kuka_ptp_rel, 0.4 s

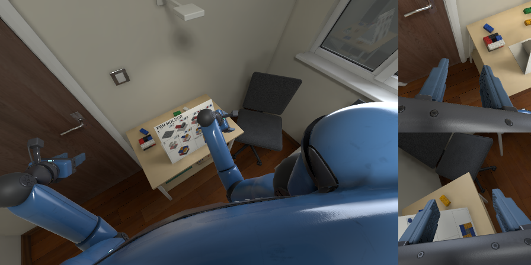R joints -4 4 117 135 104 82, 477 -346 354, 19 -68 -71, -96 1 -27, 80. L joints 27 6 141 23 -107 146, 479 324 467, 69 -7 -72, -29 -94 -19, 48. Torso joints 835. Base. Camera 94 -29 987, 51 -20 -84, -37 -93 0

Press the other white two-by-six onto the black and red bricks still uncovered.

R: PTP_REL {A1 -0.10, A2 0.06, A3 -0.09, A4 -0.06, A5 0.05, A6 0.05}
L: PTP_REL {A1 0.09, A2 0.05, A3 -0.15, A4 0.07, A5 0.05, A6 -0.06}
SET_base({forward -20.5, left -39.3, turn_left -1.77})
